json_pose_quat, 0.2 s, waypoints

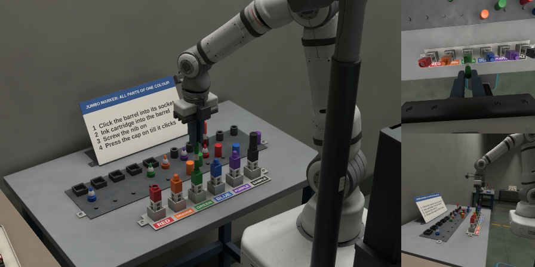R 418 164 196, 0 0 -100, 8 -100 0, 12. Base. Camera -820 907 1036, 74 -45 -49, -52 -85 -1
{"arm": {"position": [0.418, 0.164, 0.196], "rotation": [0.001, 0.999, 0.038, 0.000], "gripper": 0.012}, "base": [0.000, 0.000, 0.000]}

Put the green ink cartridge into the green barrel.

{"arm": {"position": [0.418, 0.164, 0.185], "gripper": 0.010}}
